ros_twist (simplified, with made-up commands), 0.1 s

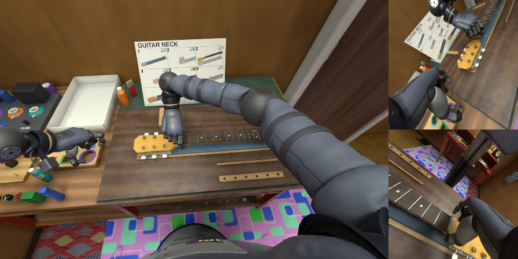R 489 -8 929, 0 0 -100, -100 7 0, 36, tips 15 12 125, 15 82 125, 7 43 75, -10 40 66, -22 39 60. L 435 283 993, 0 1 -100, -77 63 1, 37, tips 15 -11 113, 15 -82 113, 7 -44 74, -10 -40 66, -22 -39 60. Base. Head -9 54. Camera 122 -11 1492, 58 -9 -81, -16 -99 0

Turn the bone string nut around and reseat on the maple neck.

right_twist: {linear: {x: 0.000, y: 0.000, z: 0.000}, angular: {x: 0.00, y: 0.00, z: 0.00}}
right_gripper: {position: 0.034}
right_thumb: {thumb_x: 0.000, thumb_y: 0.025, thumb_z: 0.000}
right_index: {index_x: 0.000, index_y: -0.021, index_z: 0.000}
right_middle: {middle_x: 0.000, middle_y: 0.000, middle_z: 0.000}
right_ring: {ring_x: 0.000, ring_y: 0.000, ring_z: 0.000}
right_little: {little_x: 0.000, little_y: 0.000, little_z: 0.000}
left_twist: {linear: {x: 0.000, y: 0.000, z: 0.000}, angular: {x: 0.00, y: 0.00, z: 0.00}}
left_gripper: {position: 0.036}
left_thumb: {thumb_x: 0.000, thumb_y: 0.000, thumb_z: 0.000}
left_index: {index_x: 0.000, index_y: 0.000, index_z: 0.000}
left_middle: {middle_x: 0.000, middle_y: 0.000, middle_z: 0.000}
left_ring: {ring_x: 0.000, ring_y: 0.000, ring_z: 0.000}
left_little: {little_x: 0.000, little_y: 0.000, little_z: 0.000}
cmd_vel: {linear: {x: 0.000, y: 0.000}, angular: {z: 0.00}}
head: {pan: 0.00, tilt: 0.00}
